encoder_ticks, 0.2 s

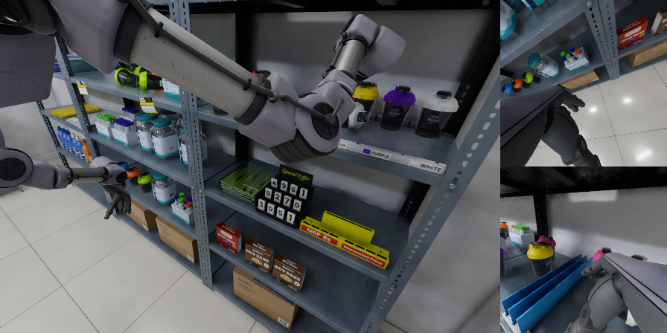R joints 35 45 83 75 -74 5, 619 -445 1372, 13 54 -83, 98 4 17, 96, tips 15 -11 123, 25 101 126, 5 105 125, -16 105 122, -40 101 103. L joints 0 -3 63 -11 -56 14, 330 263 858, -50 0 -87, -85 -18 49, 96, tips 15 12 123, 26 -105 124, 5 -106 125, -16 -106 122, -40 -102 103. Torso joints 762. Base. Camera -137 -516 1529, 80 32 -50, 39 -92 3
2451,2556,2989,2897,1207,2104,96,15,-11,123,25,101,126,5,105,125,-16,105,122,-40,101,103,2046,2014,2763,1921,1407,2208,96,15,12,123,26,-105,124,5,-106,125,-16,-106,122,-40,-102,103,762,0,0,2048

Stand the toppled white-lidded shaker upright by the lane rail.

2478,2537,2955,2805,1240,2067,96,15,-11,123,25,104,124,5,105,125,-16,105,122,-39,102,104,2046,2014,2763,1921,1407,2208,96,15,12,123,26,-105,124,5,-106,125,-16,-106,122,-40,-102,103,762,0,0,2048
